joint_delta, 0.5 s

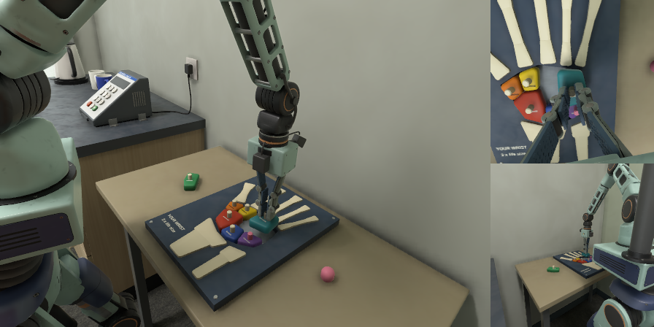R joints 25 41 23 112 -29 32 -6, 482 -50 87, 1 0 -100, 41 -91 0, 12. Torso joints 403. Base. Camera 152 -527 516, 43 77 -47, 89 -46 5

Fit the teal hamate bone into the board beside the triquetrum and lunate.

R493508490505494486506495 B500500500
